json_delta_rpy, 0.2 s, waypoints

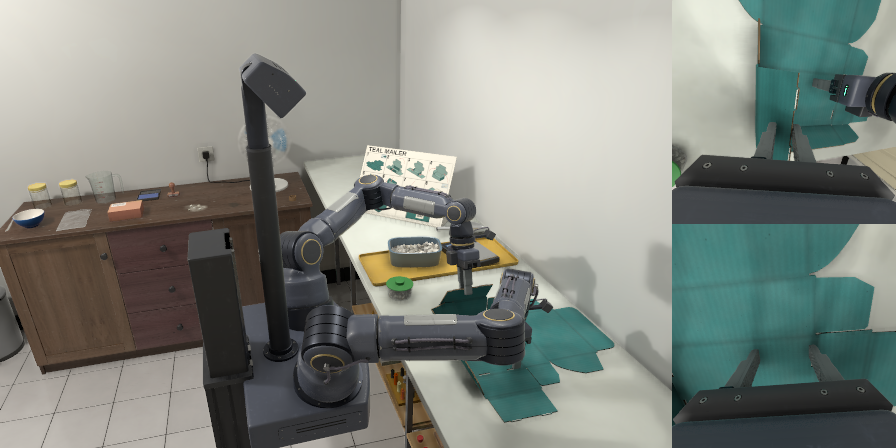R 568 -81 15, 1 0 -100, -2 -100 0, 70. L 513 78 136, -1 -30 -95, -2 -95 30, 22. Base. Camera -97 -1046 935, 19 88 -43, 97 -23 -4

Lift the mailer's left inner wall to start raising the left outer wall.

{"right": {"position": {"x": -2.0, "y": 0.1, "z": -10.8}, "rotation": {"roll": 0.0, "pitch": 0.3, "yaw": 0.0}}, "left": {"position": {"x": 2.1, "y": 70.4, "z": 8.5}, "rotation": {"roll": 6.9, "pitch": 0.0, "yaw": 0.0}}, "base": {"forward": 0.0, "left": 0.1, "turn_left": 0.0}}
